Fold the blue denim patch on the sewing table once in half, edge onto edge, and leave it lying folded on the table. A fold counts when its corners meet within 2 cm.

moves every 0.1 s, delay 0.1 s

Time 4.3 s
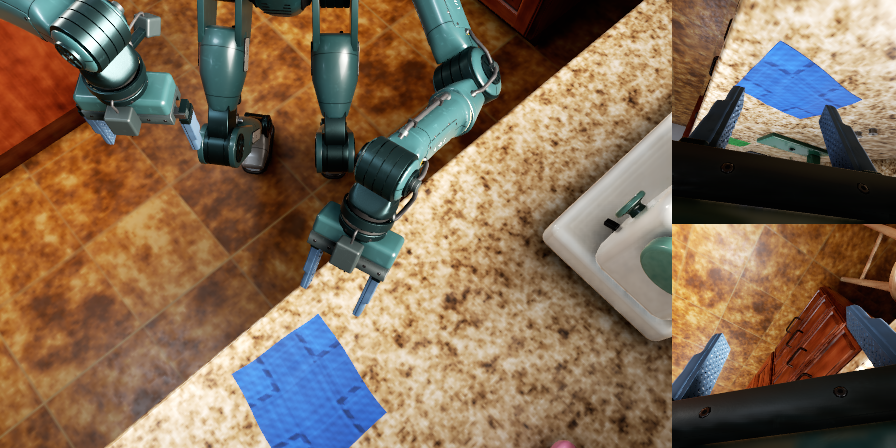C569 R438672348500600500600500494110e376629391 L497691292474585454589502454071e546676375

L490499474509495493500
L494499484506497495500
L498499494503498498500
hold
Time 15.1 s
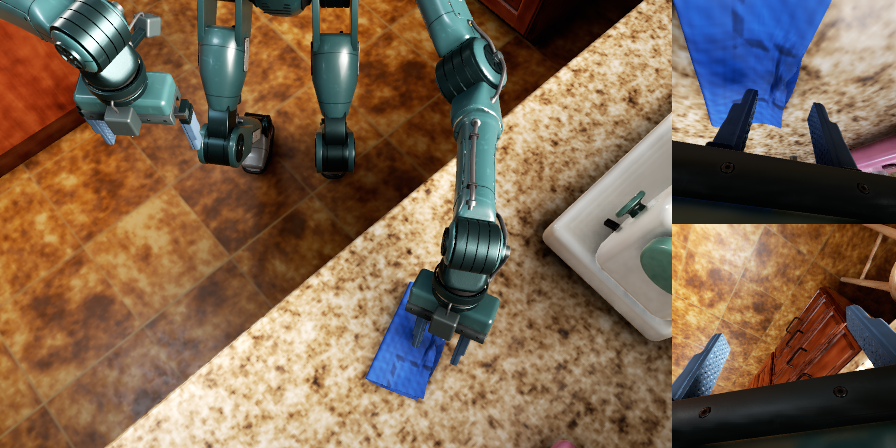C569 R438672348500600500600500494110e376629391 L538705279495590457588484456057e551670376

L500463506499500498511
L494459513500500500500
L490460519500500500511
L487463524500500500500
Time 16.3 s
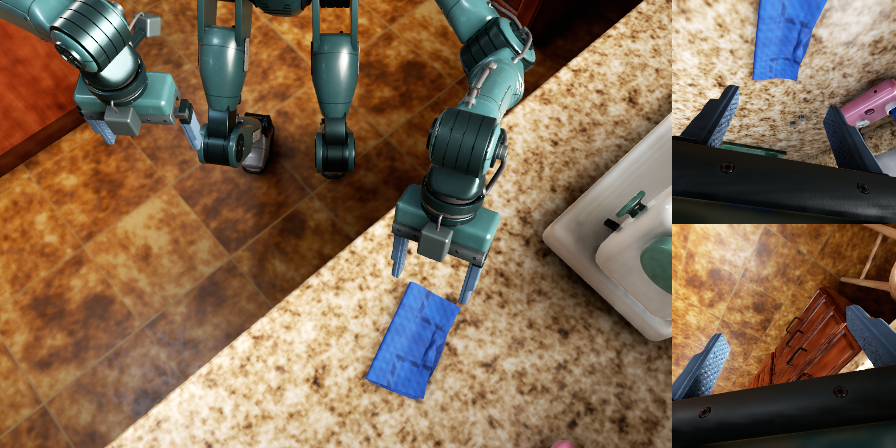C569 R438672348500600500600500494110e376629391 L530674295496590457588483456080e559664378

hold
hold
hold
hold
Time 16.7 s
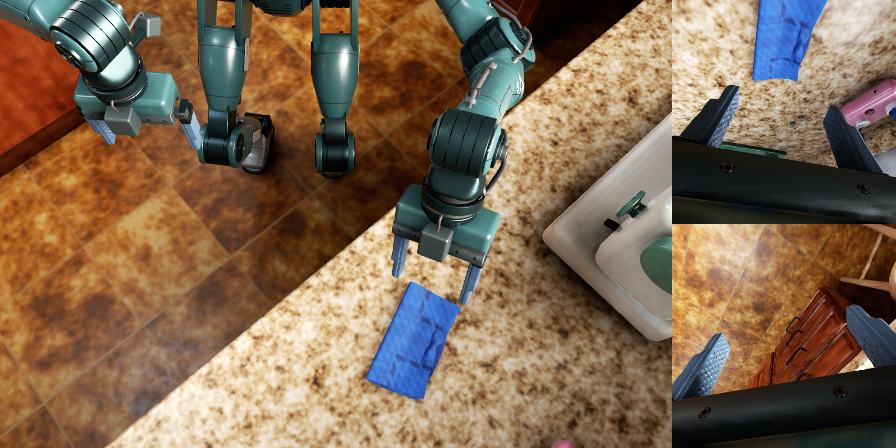C569 R438672348500600500600500494110e376629391 L530674295496590457588483456080e559664378

hold
hold
hold
hold
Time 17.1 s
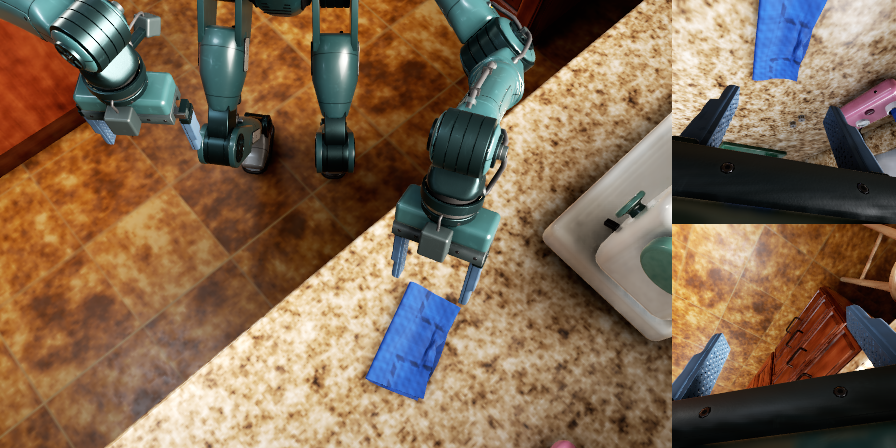C569 R438672348500600500600500494110e376629391 L530674295496590457588483456080e559664378

done
